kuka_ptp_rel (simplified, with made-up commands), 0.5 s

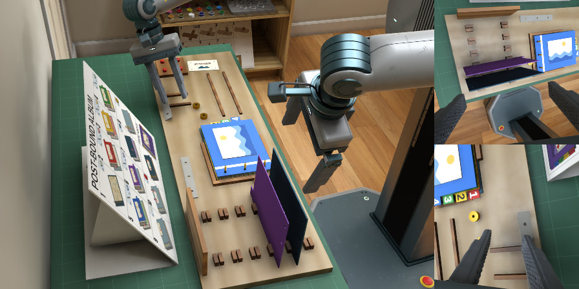R joints 71 31 -71 65 -87 95 -34, 683 -215 70, -24 29 -93, 87 -36 -34, 48. L joints -43 130 37 97 -42 67 -162, 585 327 304, -3 -36 -93, -8 -93 36, 128. Torso joints 753. Base. Camera 959 926 924, -25 -71 -66, -95 31 3

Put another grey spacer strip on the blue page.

R: PTP_REL {A1 1.81, A2 1.87, A3 -5.08, A4 7.54, A5 -11.94, A6 -4.17, A7 -8.81}
L: PTP_REL {A1 -0.05, A2 0.01, A3 0.01, A4 -0.05, A5 0.01, A6 0.01, A7 -0.03}
